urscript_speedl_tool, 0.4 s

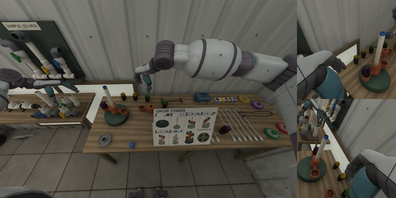R -31 401 456, -1 100 1, -66 -1 75, 70, tips 21 13 153, 30 103 155, 5 103 154. L -560 503 459, 38 90 -20, -47 0 -88, 119, tips 22 14 152, 30 -130 154, 6 -130 154. Base. Camera 785, 0 75 66, 100 0 0

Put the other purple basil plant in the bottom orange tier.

speedl(in_tool([-0.023, -0.030, 0.003, 0.00, 0.00, -0.10]), a=5) # right
rq_move(105) # right
set_thumb([0.000, 0.000, 0.000]) # right
set_index([0.000, 0.000, 0.000]) # right
set_middle([0.000, 0.000, 0.000]) # right
speedl(in_tool([0.000, 0.000, 0.000, 0.00, 0.00, 0.00]), a=5) # left
rq_move(0) # left
set_thumb([0.000, 0.000, 0.000]) # left
set_index([0.000, 0.000, 0.000]) # left
set_middle([0.000, 0.000, 0.000]) # left
set_base([0.000, 0.000, 0.000])
